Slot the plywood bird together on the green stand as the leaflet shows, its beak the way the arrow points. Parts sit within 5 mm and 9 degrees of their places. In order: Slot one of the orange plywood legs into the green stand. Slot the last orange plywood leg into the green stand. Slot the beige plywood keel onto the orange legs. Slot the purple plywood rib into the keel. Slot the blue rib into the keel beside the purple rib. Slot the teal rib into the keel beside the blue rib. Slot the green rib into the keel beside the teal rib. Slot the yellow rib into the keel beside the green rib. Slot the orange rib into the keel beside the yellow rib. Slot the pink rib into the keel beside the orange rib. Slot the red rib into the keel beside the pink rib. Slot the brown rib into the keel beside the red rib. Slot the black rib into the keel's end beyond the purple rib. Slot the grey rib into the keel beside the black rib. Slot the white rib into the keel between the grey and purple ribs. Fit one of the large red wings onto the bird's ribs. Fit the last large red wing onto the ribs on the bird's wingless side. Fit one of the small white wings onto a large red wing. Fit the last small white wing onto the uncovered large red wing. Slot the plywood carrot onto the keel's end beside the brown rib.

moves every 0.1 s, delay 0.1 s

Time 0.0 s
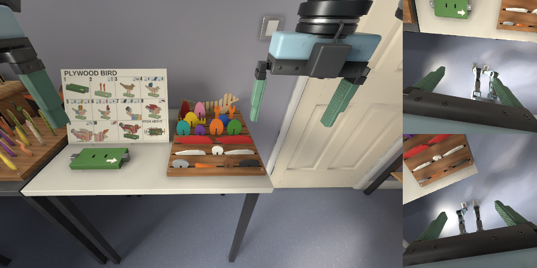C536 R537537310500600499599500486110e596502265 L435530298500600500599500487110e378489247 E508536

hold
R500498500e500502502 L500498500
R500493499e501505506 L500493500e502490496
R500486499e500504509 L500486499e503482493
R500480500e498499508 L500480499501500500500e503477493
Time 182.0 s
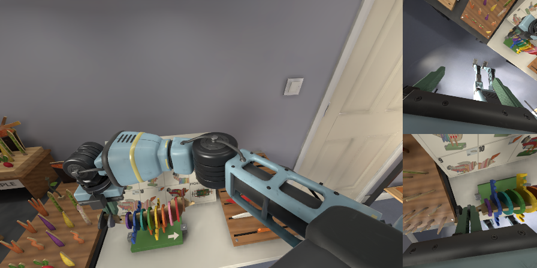C532 R429620323500600500599500516005e506558317 L399537252500600500588500548110e387493176 E472532

R500500500500500500510
R500500500500500500505
hold
hold
R500495500
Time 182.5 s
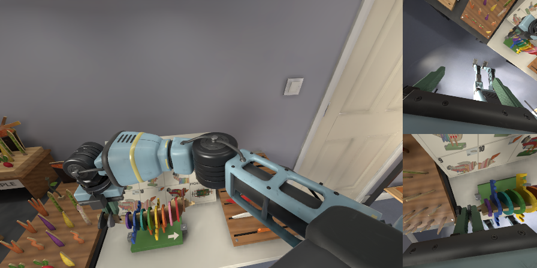C532 R429620323500600500599500516010e506558317 L399537252500600500588500548110e387493176 E472532

R500486500
R501478500
R502474500
R510473502500503500500
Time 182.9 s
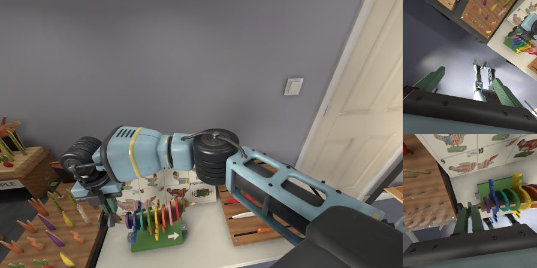C532 R430614323500600500599500516010e506555317 L399537252500600500588500548110e387493176 E472532

R524472504500508500500
R539477506500513500500
R548485507500515499500
R553493508500517499518
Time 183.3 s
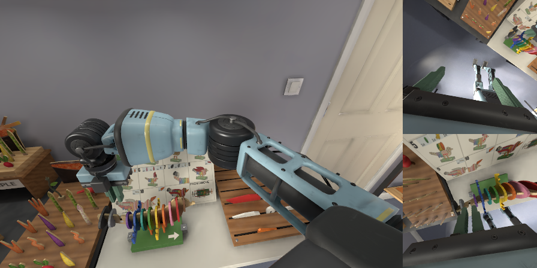C532 R439603325500600501600500505010e517549324 L399537252500600500588500548110e388493176 E472532

R554498508499518500500
R554501507499518500500
R555502507499517499500
R555502508500517499500
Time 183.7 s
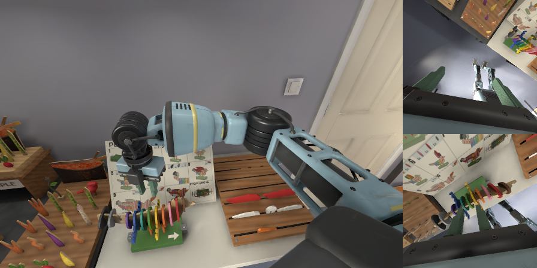C532 R462601328500600501598501479028e539548333 L399537252500600500588500548110e387493176 E472532

R555503508500518500500
R554503508499518500500e554499500
R554502508499517499500e553498496
R555502507500517499500e553500492
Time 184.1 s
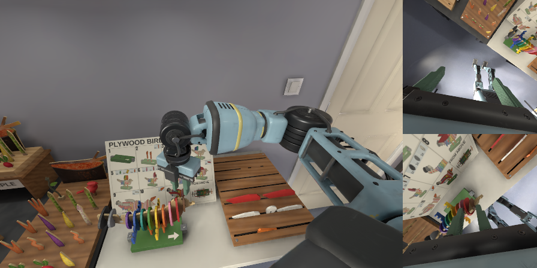C532 R486602331500600500589500454028e563549334 L399537252500600500588500548110e387493176 E472532

R554502507500517500500e554501487
R554503508499517500500e552501484
R554501508500517499500
R554503507500518499500
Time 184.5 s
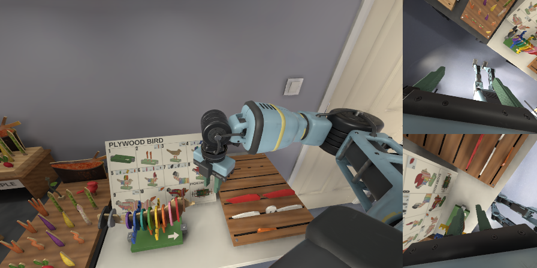C532 R510603335500600500574500433028e586549329 L399537252500600500588500548110e387493176 E472532

R553501508500518500500
R554502508499517500500
R554502508500517499500
R554505507500517499500
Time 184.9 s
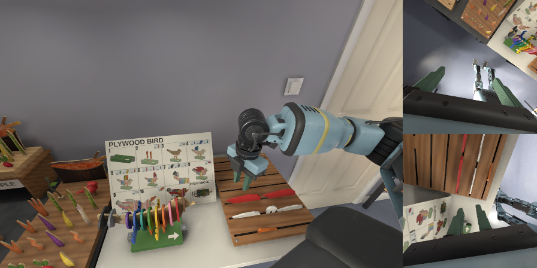C532 R533604338500600500554500416028e607550318 L399536252500600500588500548110e387493176 E472532

R553509507500517500500
R551516507500516500500
R547525506500515499500
R538535506500512500500
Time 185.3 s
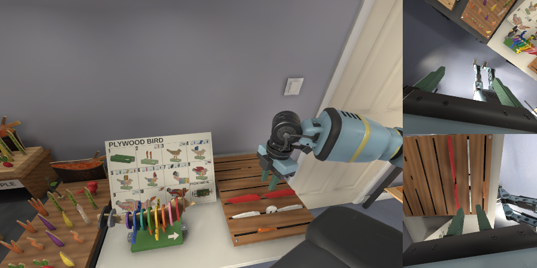C532 R556608341500600500531500405028e623550303 L399536252500600500588500548110e387493176 E472532

R529542505500509500500
R519543503500506500500
R511539501500504500500
R505532501
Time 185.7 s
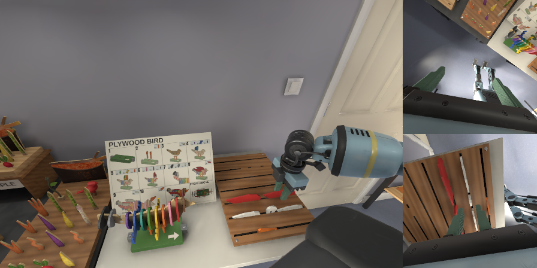C532 R570625343500600499517499401028e628551296 L399536252500600500588500548110e387493176 E472532

R502523500
R500515500
R499508500
R499504500
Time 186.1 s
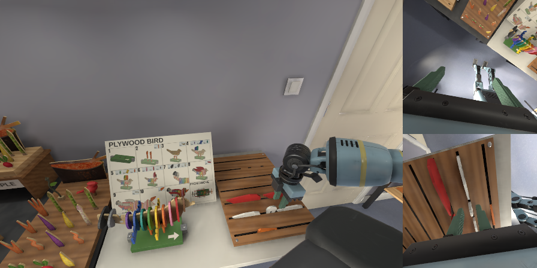C532 R571636343500600499515499401028e626553298 L399536252500600500588500548110e387493176 E472532

hold
hold
hold
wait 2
R500506500
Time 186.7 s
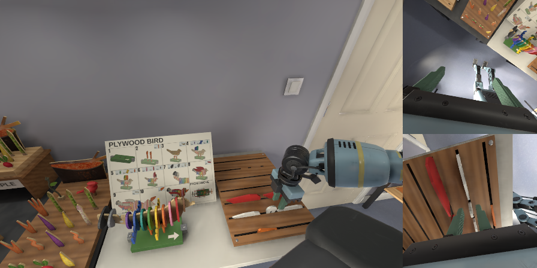C532 R571637343500600499515499401028e626553298 L399536252500600500588500548110e387493176 E472532

R499513500
R498516500
R499514501
R500511500
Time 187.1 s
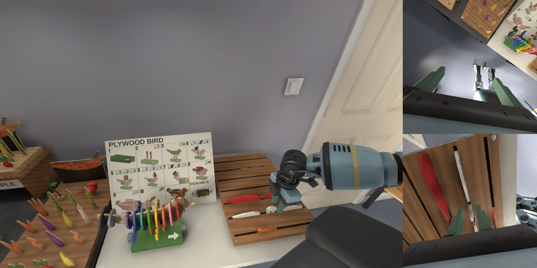C532 R570642343500600499515499401028e625554299 L399536252500600500588500548110e387493176 E472532

R500507500
R500504500
R500502500
hold
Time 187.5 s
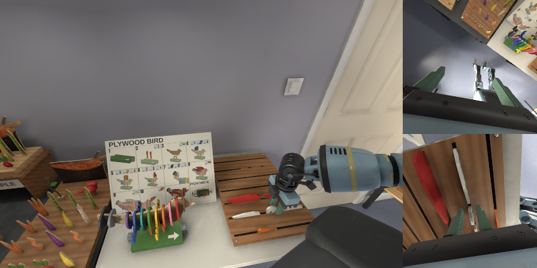C532 R570645343500600499515499401028e624555301 L399536252500600500588500548110e387493176 E472532

hold
R500500500500500499472
hold
R500500500500500500500
R500500500
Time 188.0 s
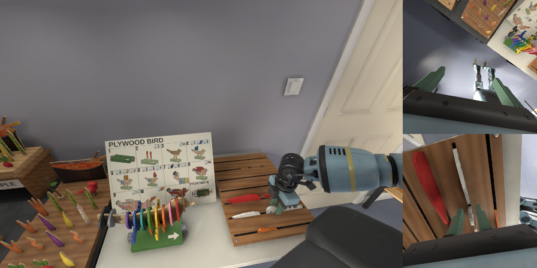C532 R571645343501600499515499401028e624555301 L399536252500600500588500548110e387493176 E472532

hold
hold
hold
hold
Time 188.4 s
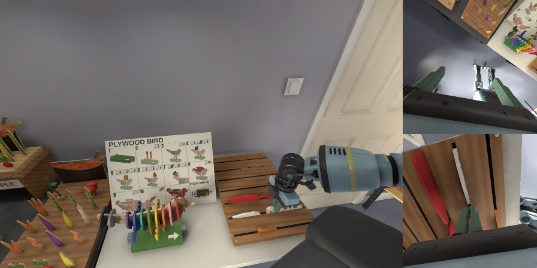C532 R571645343501600499515499401005e624555301 L399536252500600500588500548110e387493176 E472532

R500497500
R500492500
R500486500
R500483500
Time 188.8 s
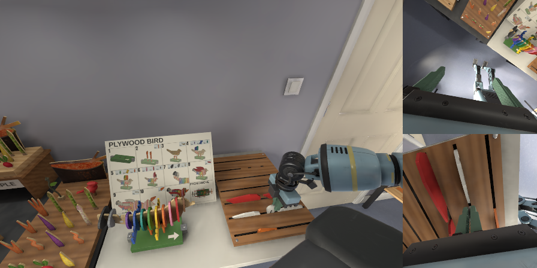C532 R570642343501600499515499401005e625555300 L399536252500600500588500548110e387493176 E472532

R498477500
R496469499500499500500
R489461498500496500500
R480457498500493500500
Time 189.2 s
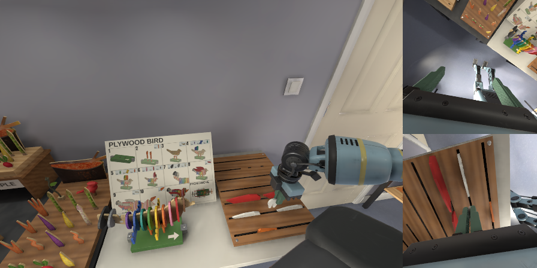C532 R569631342500600500517500401005e626553298 L399536252500600500588500548110e387493176 E472532

R470458496500490500500
R461463495500487500500e484497522
R455471494500485500500e476495529
R451477494500484500500e472495532
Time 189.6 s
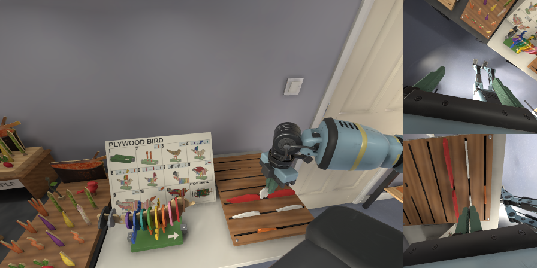C532 R555614341500600500533500406005e623552303 L399537252500600500588500548110e387493176 E472532

R450483492499484500500e467498533
R448485493500483500500
R448486493500483500500
R447487493500482500500
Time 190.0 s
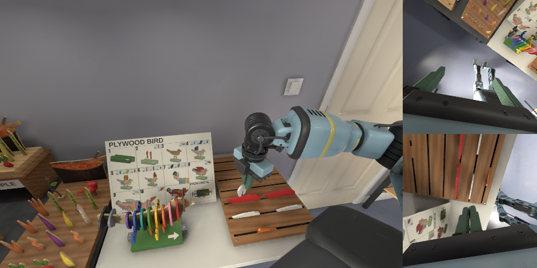C532 R533606338501600500555500417005e609550317 L399537252500600500588501548110e387493176 E472532

R447487493500482500500
R447487493500483500500e453492523
R448486493500483501500
R448486493500483501500
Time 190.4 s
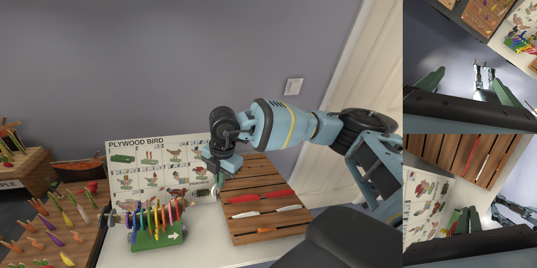C532 R510600335501600500575499434005e588548329 L399537252500600500588501548110e387493176 E472532

R447487492500483500500
R447487493500482500500
R447486493500482500500
R448487493500483501500e449490501
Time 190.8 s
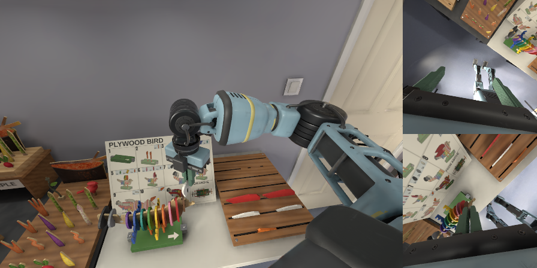C532 R487595332501600500590499457005e565546334 L399537252500600500588501548110e387493176 E472532

R449487492500483501500
R449486493500482500500
R448488493500482500500
R447492492501483501500
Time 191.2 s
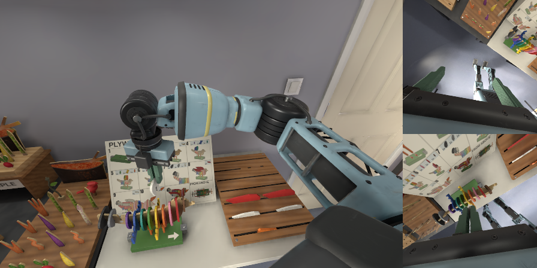C532 R464588328501600500598499482005e543542333 L399537252499600500588501548110e387493176 E472532

R447499492501483501500
R449509493500483500500
R457522495500486500500
R470532497501490501500
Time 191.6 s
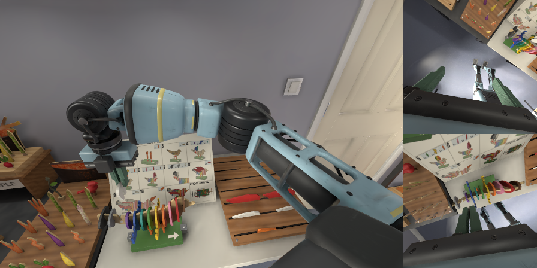C532 R442590325501600500600499507005e520541326 L399537252500600500588501548110e387493176 E472532

R483535499501494501500
R493530500
R498523500
R500516500
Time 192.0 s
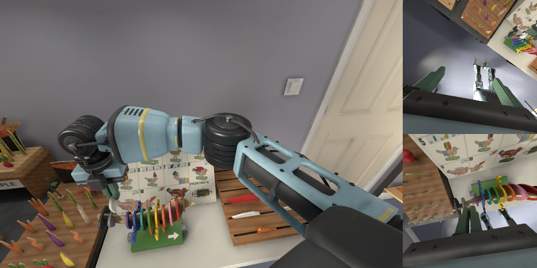C532 R435603324501600501599499515005e511548321 L399537252500600500588501548110e387493176 E472532

R500510500
R500507501
R501505501
hold
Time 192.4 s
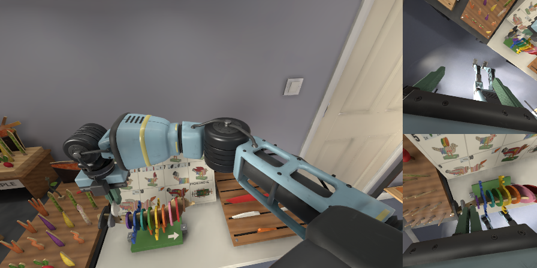C532 R435607324500600501599499515005e511551321 L399537252500600500588500548110e387493176 E472532

hold
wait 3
R499506500498499500500
R499511501
R499515500
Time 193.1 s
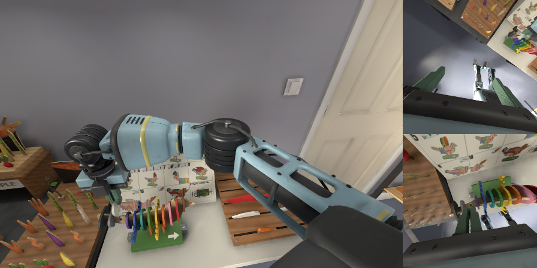C532 R435609324500600500599500515005e511552321 L399537252500600500588500548110e387493176 E472532

R499515500499500500500
R500513499
R500510500
R500509500
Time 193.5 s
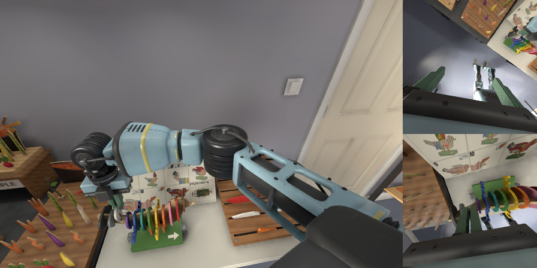C532 R435615325501600498599500516005e511555321 L399537252500600500588500548110e387493176 E472532

R500510500
R500511499501500500500
R500511499
R500508499
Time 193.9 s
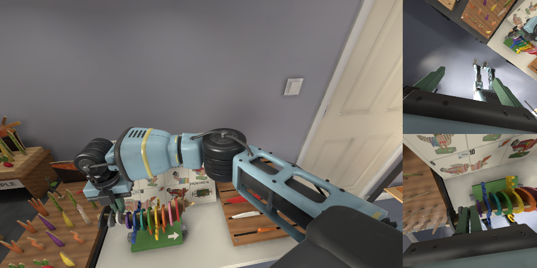C532 R435619324501600499599500516005e511557320 L399537252500600500588500548110e387493176 E472532

R500506500
hold
R500502500
hold
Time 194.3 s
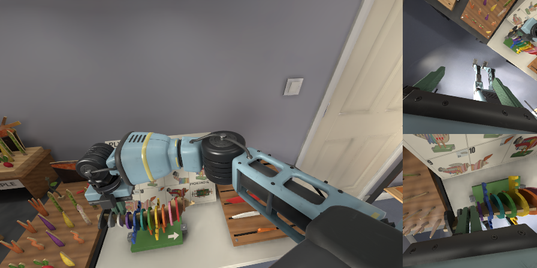C532 R435622324501600499599500516005e511559320 L399537252500600500588500548110e387493176 E472532

hold
hold
R500500500500500500510
R500500500500500500505
hold
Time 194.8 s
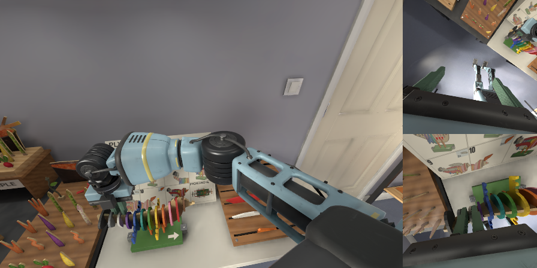C532 R435622324501600499599500516013e511559320 L399537252500600500588500548110e387493176 E472532

hold
R500494500
R500485500
R500478500
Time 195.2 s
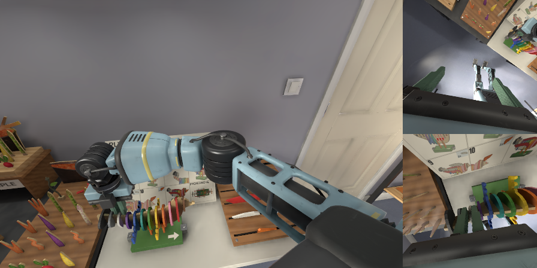C532 R435620324501600499599500516010e511559320 L399537252500600500588500548110e387493176 E472532

R501475500
R506470502500502500500
R514463504500506500500
R527464508500510500500
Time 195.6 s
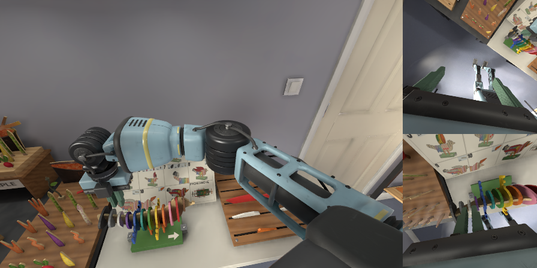C532 R437608325500600499599500513010e512553322 L399537252500600500588500548110e388493176 E472532

R540471510500514500500
R548481512500517500500
R551489512500519499500
R551496512500519499518
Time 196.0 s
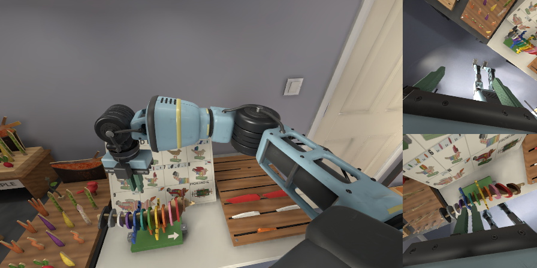C532 R454597329500600500600500491010e528546329 L399537252500600500588500548110e387493176 E472532

R551499512500519500500e551497511
R551500512500519500500
R551500512500519499500
R550501512499518499500
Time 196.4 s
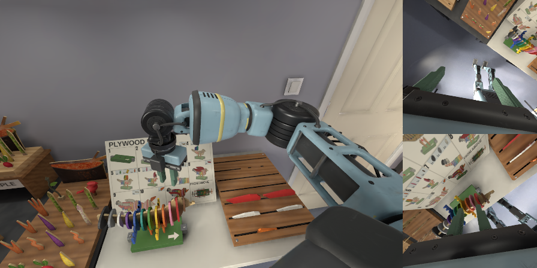C532 R476596334500600500593500463028e550545334 L399537252500600500588500548110e387493176 E472532

R549504512499518500500
R547507512500519500500
R546509512500519499500
R544513512500518499500
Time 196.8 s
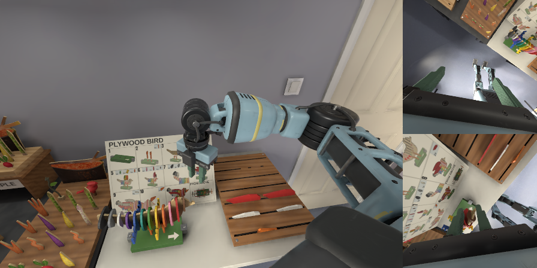C532 R497598339500600500579500438028e572547333 L399536252500600500588500548110e387493176 E472532

R542516512500518500500e538504488
R540520512500519500500
R538524513500519500500
R536529513500518499500
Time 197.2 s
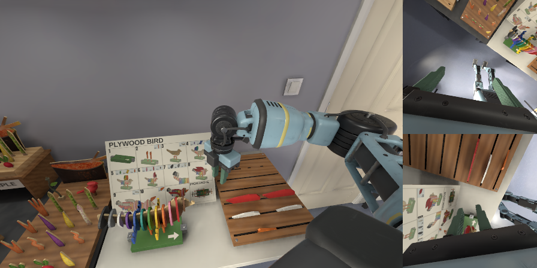C532 R515606345500600500559500419028e589549329 L399537252500600500588500548110e387493176 E472532

R534532513500518499500
R532535512500518500500
R531536512500518500500
R528535511500517500500
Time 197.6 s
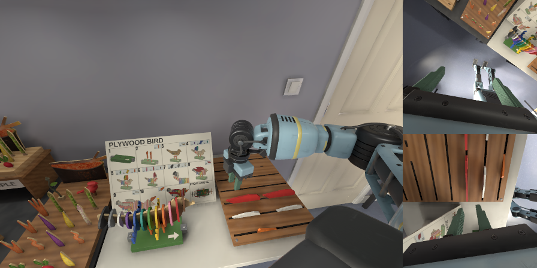C532 R530620350500600499534499406028e600554323 L399537252500600500588500548110e387493176 E472532

R524533509500514500500
R517528507500509500500
R509521504501505500500
R503514502501503500500
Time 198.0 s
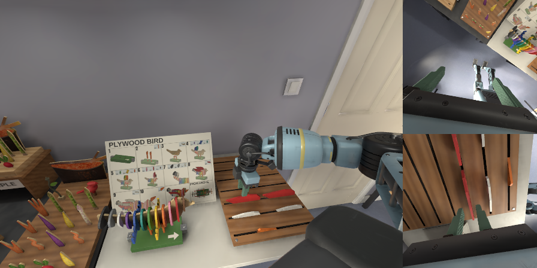C532 R539634354500600499517499401028e604558319 L399537252500600500588500548110e387493176 E472532

R501508500
R500504500e498497502
Re498497502
hold
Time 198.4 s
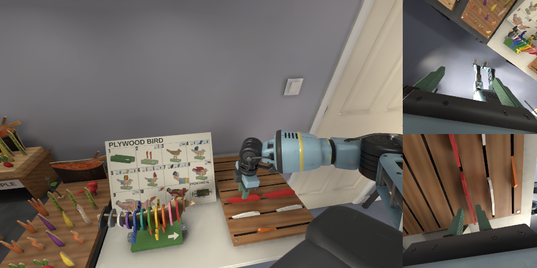C532 R540637354500600500515499401028e604559319 L399537252500600500588500548110e387493176 E472532

hold
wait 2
R500506500500499500500
R500512500
R500515499
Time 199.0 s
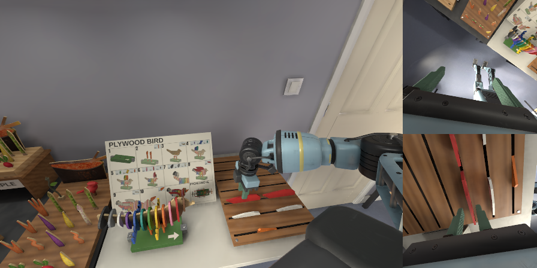C532 R540638354500600500515500401028e604559320 L399537252500600500588500548110e387493176 E472532

R500513499
R500510500
R500506500
R500504500
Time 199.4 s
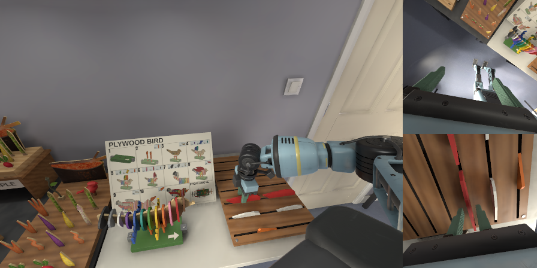C532 R540643354501600500516499401028e603561320 L399537252500600500588500548110e387493176 E472532

hold
R500501500
R500500500500500500472
hold
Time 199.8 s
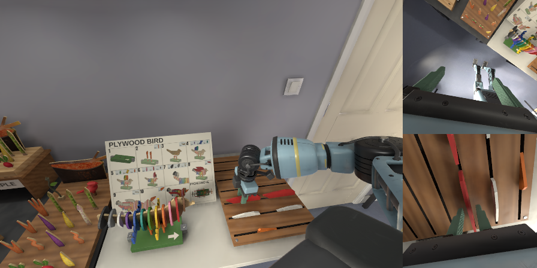C532 R540644354500600500516499401028e603561320 L399537252500600500588500548110e387493176 E472532

hold
hold
hold
hold
